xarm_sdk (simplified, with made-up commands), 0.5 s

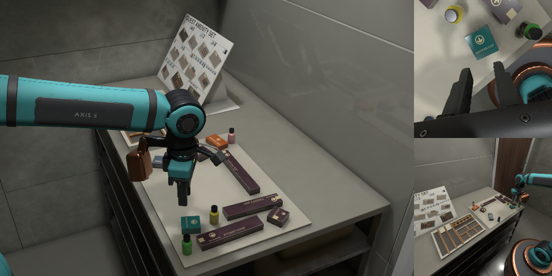R 491 10 111, 0 1 -100, -44 -90 -1, 28. Camera 311 -718 744, 26 81 -53, 95 -31 1
arm.set_servo_cartesian([491.1, 10.1, 110.7, -179.3, 0.2, -26.2])
arm.set_gripper_position(217)

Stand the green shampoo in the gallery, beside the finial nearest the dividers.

arm.set_servo_cartesian([473.4, -71.3, 89.5, -179.9, 0.0, -28.7])
